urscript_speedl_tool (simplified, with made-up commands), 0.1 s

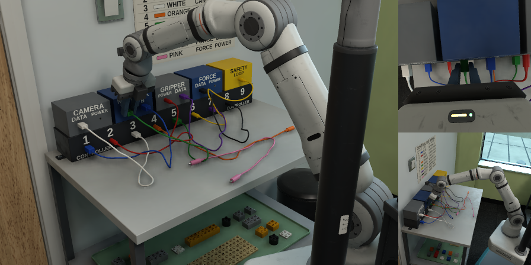R -209 461 1168, -26 91 33, 78 0 63, 18. Camera 574, -1 42 91, 100 2 0

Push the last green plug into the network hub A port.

speedl(in_tool([0.000, 0.000, 0.000, 0.00, 0.00, 0.00]), a=5)
rq_move(191)
